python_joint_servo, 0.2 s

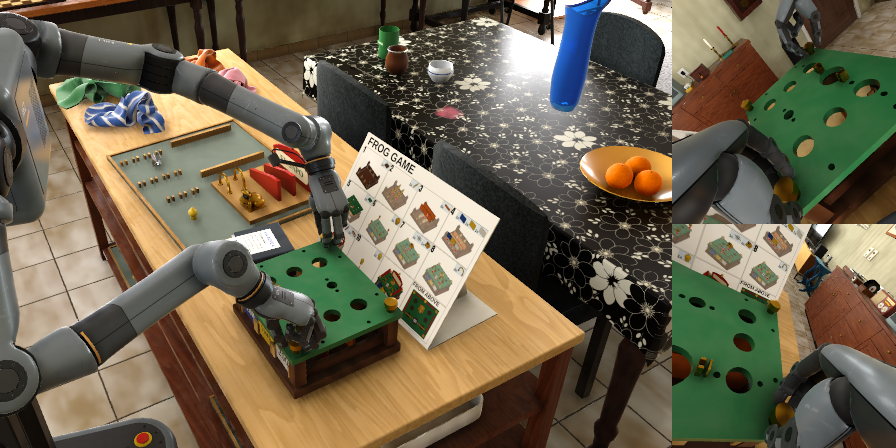R joints -7 42 -21 120 8 -69 50, 495 -294 131, 0 0 -100, 98 -22 0, 23, tips 17 28 123, 25 66 125, 6 68 124, -14 42 56. L joints 64 29 -70 64 100 -50 -47, 634 -7 130, 0 0 -100, -13 99 0, 23, tips 17 -28 123, 25 -68 125, 6 -66 125, -14 -43 56. Torso joints 768. Base. Camera 326 -1125 983, 23 78 -58, 96 -29 -1
right.servo_j([-0.114, 0.733, -0.369, 2.093, 0.147, -1.201, 0.867])
right.gripper.move(0.023)
right.move_thumb(0.017, 0.028, 0.123)
right.move_index(0.025, 0.066, 0.125)
right.move_middle(0.006, 0.068, 0.124)
right.move_ring(-0.014, 0.042, 0.056)
left.servo_j([1.123, 0.498, -1.226, 1.124, 1.738, -0.869, -0.824])
left.gripper.move(0.023)
left.move_thumb(0.017, -0.028, 0.123)
left.move_index(0.025, -0.068, 0.125)
left.move_middle(0.006, -0.066, 0.125)
left.move_ring(-0.014, -0.043, 0.056)
torso.move(0.768)
base.move(0.000, 0.000, 0.000)

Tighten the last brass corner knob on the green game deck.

right.servo_j([-0.129, 0.856, -0.344, 2.106, 0.365, -1.043, 0.633])
right.gripper.move(0.032)
right.move_thumb(0.017, 0.023, 0.123)
right.move_index(0.026, 0.072, 0.125)
right.move_middle(0.006, 0.072, 0.124)
right.move_ring(-0.014, 0.041, 0.061)
left.servo_j([1.124, 0.585, -1.340, 1.307, 1.506, -0.684, -0.339])
left.gripper.move(0.031)
left.move_thumb(0.017, -0.023, 0.123)
left.move_index(0.025, -0.072, 0.124)
left.move_middle(0.006, -0.072, 0.124)
left.move_ring(-0.014, -0.042, 0.061)
